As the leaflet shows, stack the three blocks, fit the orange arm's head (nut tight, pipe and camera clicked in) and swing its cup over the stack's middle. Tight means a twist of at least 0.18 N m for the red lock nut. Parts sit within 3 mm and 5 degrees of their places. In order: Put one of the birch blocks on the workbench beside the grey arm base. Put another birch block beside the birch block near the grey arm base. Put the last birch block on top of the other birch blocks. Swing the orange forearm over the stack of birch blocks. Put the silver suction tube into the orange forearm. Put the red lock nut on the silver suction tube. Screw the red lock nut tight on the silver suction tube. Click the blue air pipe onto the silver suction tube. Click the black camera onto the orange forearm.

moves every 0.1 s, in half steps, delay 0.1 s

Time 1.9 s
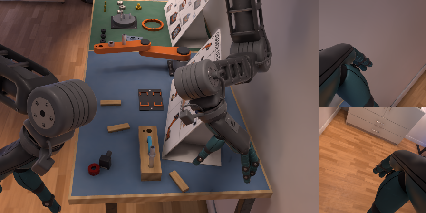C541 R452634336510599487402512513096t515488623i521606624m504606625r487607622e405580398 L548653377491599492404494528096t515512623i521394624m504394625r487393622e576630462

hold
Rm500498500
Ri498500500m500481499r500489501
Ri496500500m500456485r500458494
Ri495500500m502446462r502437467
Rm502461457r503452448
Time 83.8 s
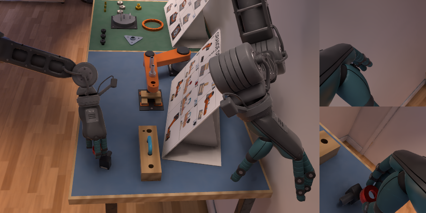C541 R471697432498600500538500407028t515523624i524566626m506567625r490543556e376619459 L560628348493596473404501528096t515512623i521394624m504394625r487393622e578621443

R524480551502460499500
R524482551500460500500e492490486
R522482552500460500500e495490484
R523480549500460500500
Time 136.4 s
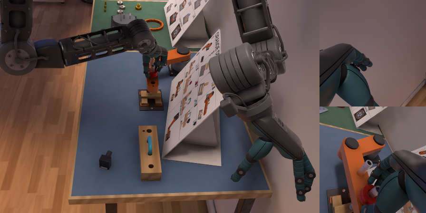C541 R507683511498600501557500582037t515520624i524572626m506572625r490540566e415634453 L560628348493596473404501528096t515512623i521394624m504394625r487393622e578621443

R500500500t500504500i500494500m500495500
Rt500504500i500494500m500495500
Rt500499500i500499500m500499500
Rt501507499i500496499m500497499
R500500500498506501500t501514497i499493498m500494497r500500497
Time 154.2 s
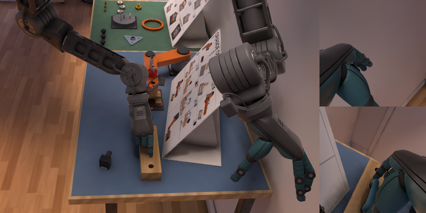C541 R507703440516599501509500400047t515504625i515588626m506544575r490540567e416632500 L560628348493596472404501528096t515512623i521394624m504394625r487393622e578621443

Rt500503500i500496500
Rt500503500i500496500
Rt500503500i500501500
Rt500503500i500501500
Rt500503500
Rt500503500
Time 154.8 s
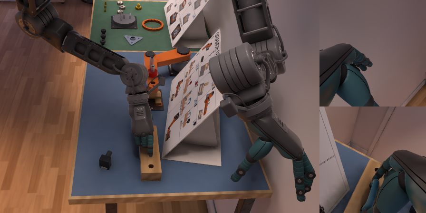C541 R507703440516599501509500400041t515509625i515586626m506544575r490540567e416632500 L560628348493596473404501528096t515512623i521394624m504394625r487393622e578621443

hold
Rt500499500
Rt500506500i500492500m500500498r500500499
Rt500515498i501483499m500500497r500500497
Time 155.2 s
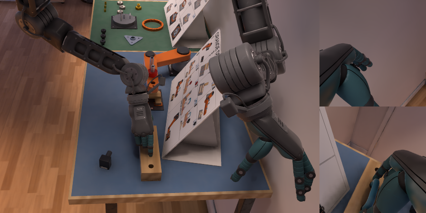C541 R507703440516599501509500400040t515510625i515586625m506544575r490540566e416632500 L560628348493596473404501528096t515512623i521394624m504394625r487393622e578621443

Rt501522497i502478498m500500497
Rm500500497r500500497
R500496500t502522497i502477497m500500497r500500497
R499470498m500500497r500500497
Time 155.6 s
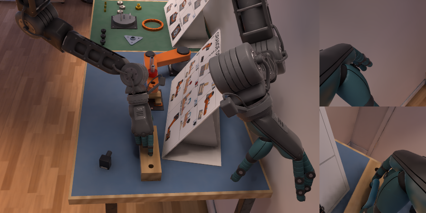C541 R507703440516599501509500400037t515512624i516584626m506544571r490540563e416632500 L560628348493596473404501528096t515512623i521394624m504394625r487393622e578621443

R498442501m500500497r500500497
R499420514e485492518
R500414531m500500497r500501497e485488525
R500426558e484480540
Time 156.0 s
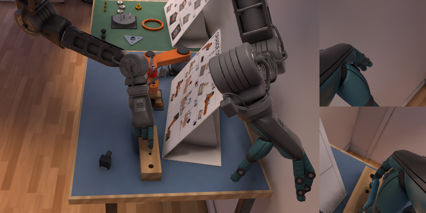C541 R507691442516599501509500400037t516512625i516584626m506544567r490540559e414631503 L560628348493596473404501528096t515512623i521394624m504394625r487393622e578621443

R499446580m500500497r500501498e483472550
R497460597e481470551
R498466602m500501498r500501499
R498470602
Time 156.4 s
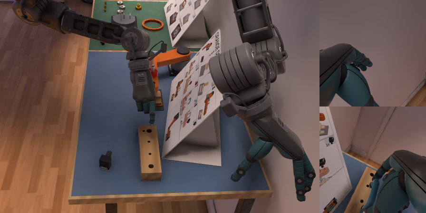C541 R507679461516599502510500400037t516512625i516584626m506544563r490542557e410625514 L560628348493596473404501528096t515512623i521394624m504394625r487393622e578621443

R500470600
R500468600
R500468600
R498470602e487468533
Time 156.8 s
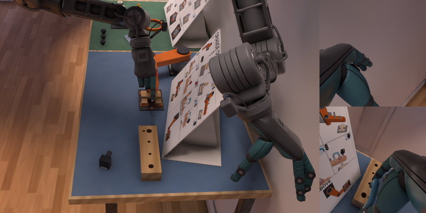C541 R507673482516599501510500400038t516512625i516584626m506545563r490542556e407617523 L560628348493596473404501528096t515512623i521394624m504394625r487393622e578621443

R498470602502502499500e490470529
R498470602e492470530
R500470600e497470530
R498480599
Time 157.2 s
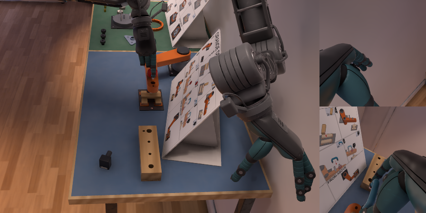C541 R507666503516599502509500400038t516512625i516584626m506545563r490542556e405611529 L560628348493596473404501528096t515512623i521394624m504394625r487393622e578621443

R499492592
R501512567
R499528538
R501524513
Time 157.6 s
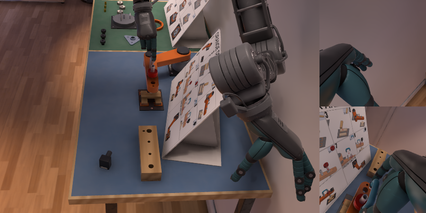C541 R506667516516599502509500400038t516512625i516584626m506545563r490542556e406608532 L560628348493596473404501528096t515512623i521394624m504394625r487393622e578621443

hold
R500500500
hold
hold
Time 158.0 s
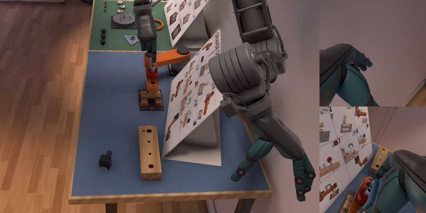C541 R506669517516599502509500400038t516512625i516584626m506545563r490542556e407609532 L560628348493596472404501528096t515512623i521394624m504394625r487393622e578621443

R500504500500500504500
R499506503501500509500
R501508502500500507500
R501510502
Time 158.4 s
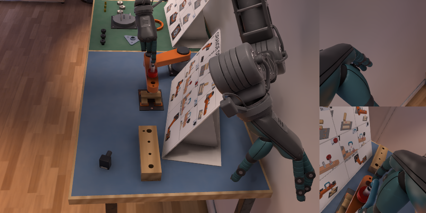C541 R506670518512599502509501400038t516512625i516584626m506545563r490542556e408608532 L561628348493596473404501528096t515512623i521394624m504394625r487393622e578621443

R500510500
R500508500
R500506500
R500508500
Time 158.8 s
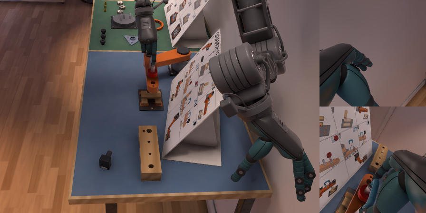C541 R506672518512599502509501400037t516512625i516584626m506545563r490542556e409609532 L560628348493596472404501528096t515512623i521394624m504394625r487393622e578621443

R500506500
R500506500
R500506500
R500506500
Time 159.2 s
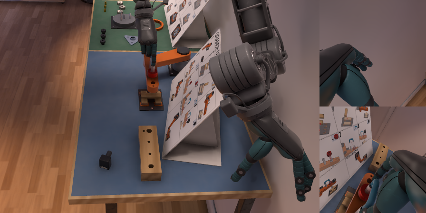C541 R506673518512599502509501400037t516512625i516584626m506545563r490542556e409609532 L560628348493596472404501528096t515512623i521394624m504394625r487393622e578621443

R500506500
R498508501
hold
R500500500
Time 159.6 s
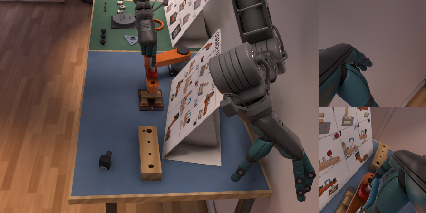C541 R506673518512599502509500400037t516512625i516584625m506545563r490542556e409609532 L560628348493596472404501528096t515512623i521394624m504394625r487393622e578621443

hold
R500500500
hold
hold
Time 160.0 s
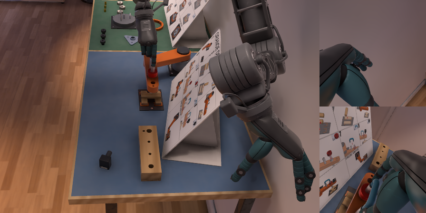C541 R506673518512599502509501400037t516512625i516584626m506545563r490542556e409609532 L560628348493596473404501528096t515512623i521394624m504394625r487393622e578621443

hold
R498502501
R498504501
R498506501
R498508501
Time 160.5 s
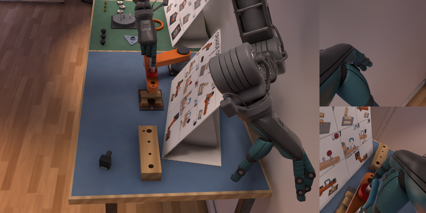C541 R506673518512599502509500400037t516512625i516584625m506545563r490542556e409609532 L560628348493596472404501528096t515512623i521394624m504394625r487393622e578621443

hold
hold
R498504501
R498502501
R498502501
hold
R498502501
hold
hold
R498500501
R498498501
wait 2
Rt500511499i500489499
Rt499500500i500499500
Rt500498500i500502500
Rt500496500i500503500
Rt500490500i500508500m500499503r500499502
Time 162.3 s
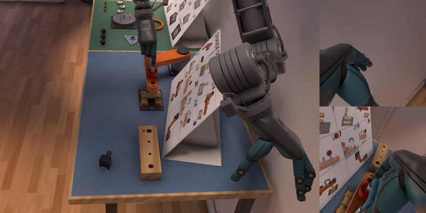C541 R506673518512599502509501400041t516510625i516586625m506545563r490542556e409609532 L560628348493596472404501528096t515512623i521394624m504394625r487393622e578621443

Ri500508500m500500506r500499505
Rt500495500i500503500m500500506r500498506
Rm500500506r500499506
R499478498500498500500t499500500i499499500m500499505r500500504
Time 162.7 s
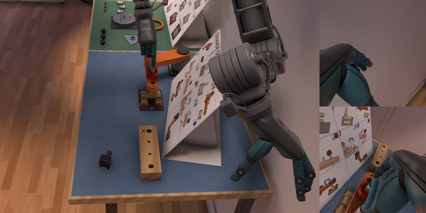C541 R506673518512599502509501400053t516501625i516593626m506544569r490540562e409609532 L560628348493596472404501528096t515512623i521394624m504394625r487393622e578621443

R500442496m500499504r500500503
R493440476504492495500m500500502e468508482
R480476442512482488500e438530446
R466514408513474483500e415536420
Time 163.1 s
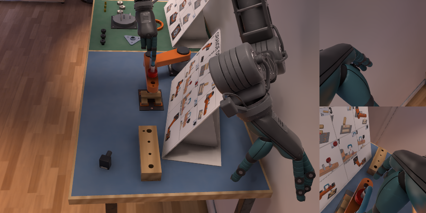C541 R505664515514599505513503401052t515501625i515593626m506543574r490540566e402611528 L561628349493596473404501528096t515512623i521394624m504394625r487393622e578621443

R463528399516470481500e410522419
R465534402518470480500e416514418
R465534402517470478500
R465534402515470479500
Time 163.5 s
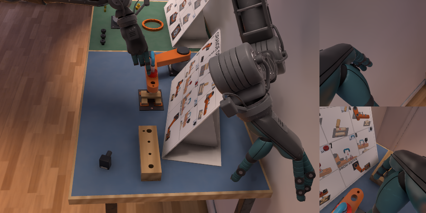C541 R498670496525595521534511407052t515501625i515593626m506544574r490540566e385615511 L560628348493596472404501528096t515512623i521394624m504394625r487393622e578621443

R467534401515468479500
R468534403518468480500
R468534403518470480500
R467534406518470480500
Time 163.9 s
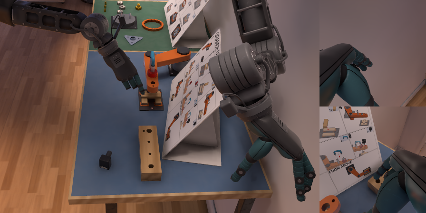C541 R492676476532587537555515418052t515501625i515593626m506544574r490540566e372615484 L560628348493596472404501528096t515512623i521394624m504394625r487393622e578621443

R470534411518472480500
R471532417516474484500
R477528430513478487500
R480524442512482488500
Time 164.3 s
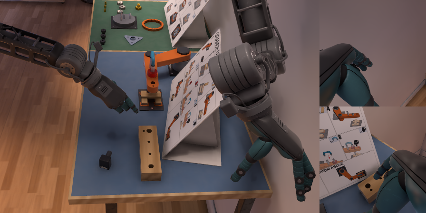C541 R485683457534577554573515433052t515501625i515593626m506544574r490540566e367610457 L560628348493596472404501528096t515512623i521394624m504394625r487393622e578621443

R482522450513484490500
R484520454511484491500
R485518455509486492500
R485516460508488493500
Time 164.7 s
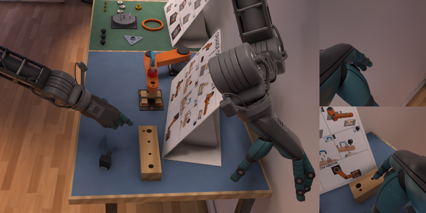C541 R482686449533571562580514441052t515501625i515593626m506544574r490540566e370603438 L560628348493596472404501528096t515512623i521394624m504394625r487393622e578621443

R486516462506490494500
R488514465506490494500
R488516461509486492500
R482524439513480487500
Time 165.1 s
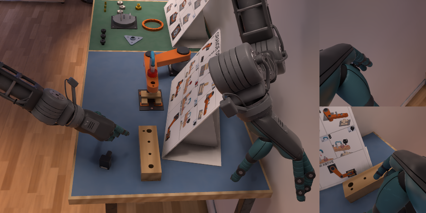C541 R479689441532567567585512448052t515501625i515593626m506544574r490540566e372604435 L560628348493596472404501528096t515512623i521394624m504394625r487393622e578621443

R475532415515474482500
R473536404516470481500
R474540410516472481500
R481542432512478486500
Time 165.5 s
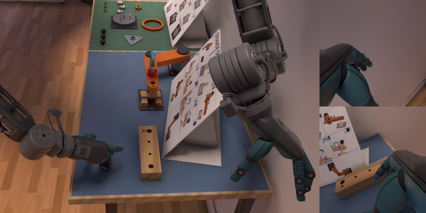C541 R473696423525554581595505468052t515501625i515593626m506544574r490540566e385614432 L560628348493596472404501528096t515512623i521394624m504394625r487393622e578621443

R486538457508486490500
R492524479
hold
R497502499
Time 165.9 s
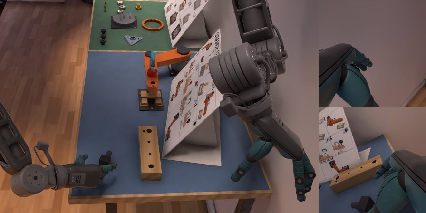C541 R471701417522549584596501474052t515501625i515593626m506544574r490540566e395618429 L561628348493596472404501528096t515512623i521394624m504394625r487393622e578621443

hold
hold
R500500504
R504506519t500510500i500489500
R508514537500498500500
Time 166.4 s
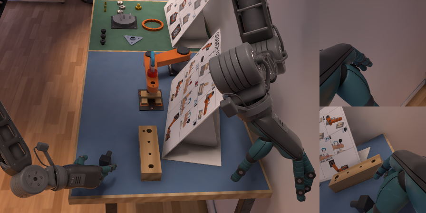C541 R471701418522550584596501474051t515501625i515592626m506544574r490540566e395618430 L560628348493596472404501528096t515512623i521394624m504394625r487393622e578621443

R509526539t500510500i500490500
R509534530499500498500t500508500
R504538514t500502500i500496500
R503536505t500502500i500497500
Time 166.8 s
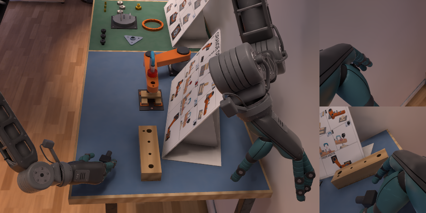C541 R473707425522550584597501474032t515514625i515579626m506544574r490540566e398621433 L560628348493596473404501528096t515512623i521394624m504394625r487393622e578621443

R500524500t500499500i500499500
Rt501506499i501493499r500500499
Rt500502500i500499500r500500501
Rt500501500
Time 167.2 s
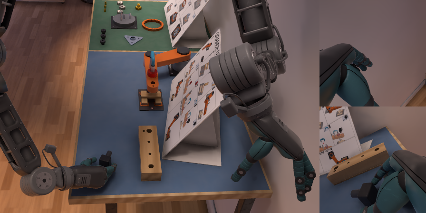C541 R473710425522550584597501474027t515517624i515575625m506544574r490540565e400623433 L560628348493596472404501528096t515512623i521394624m504394625r487393622e578621443

Rt500504500i500496500r500500501
hold
Rt500505500i500494500
Rt500505500i500495500
